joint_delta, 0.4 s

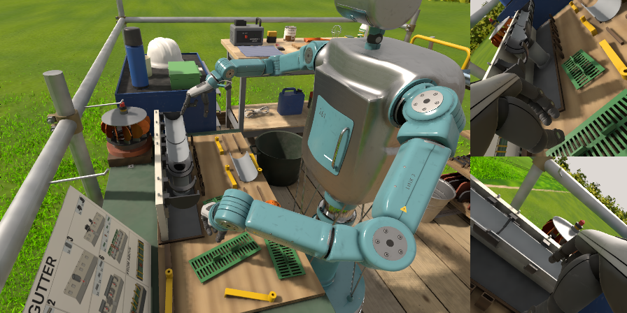R joints 8 68 -3 113 52 -51 30, 501 -407 946, 19 9 -98, 98 -2 19, 57, tips 15 -2 124, 15 96 126, 6 44 68. L joints 51 36 -48 84 78 -66 -41, 522 160 856, -1 -2 -100, -33 94 -1, 16, tips 15 -31 124, 24 -63 125, 6 -62 125. Torso joints 312. Base. Camera 615 650 1456, -22 -79 -57, -97 25 4

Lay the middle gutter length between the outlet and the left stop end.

R307519644580496522543499t500499500i500500499m500500505 L500500500500499500500500t500500500i500500500m500500500 B500500500
